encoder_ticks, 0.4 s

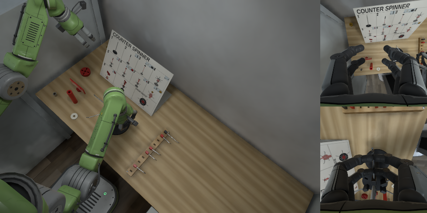R joints -13 -17 59 71 124 137 -34, 485 -122 995, 11 -5 -99, -99 10 -12, 0, tips 18 -7 130, 18 7 130, -18 7 130, -18 -8 130. L joints 0 13 80 38 128 144 -160, 624 179 1236, 33 -9 -94, -26 -97 0, 44, tips 18 30 147, 18 -30 146, -18 -30 146, -18 30 146. Torso joints 835. Base. Camera 224 -389 1938, 40 17 -90, 54 -84 8
1897,1850,2724,2854,3457,3602,1662,0,18,-7,130,18,7,130,-18,7,130,-18,-8,130,2051,2192,2963,2475,3507,3690,233,44,18,30,147,18,-30,146,-18,-30,146,-18,30,146,835,0,0,2048

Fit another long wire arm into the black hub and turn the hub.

1896,1848,2707,2864,3464,3590,1689,0,18,2,123,18,-9,119,-18,-10,118,-18,9,118,2051,2193,2963,2475,3507,3690,233,44,18,30,146,18,-30,146,-18,-30,147,-18,30,147,835,0,0,2048
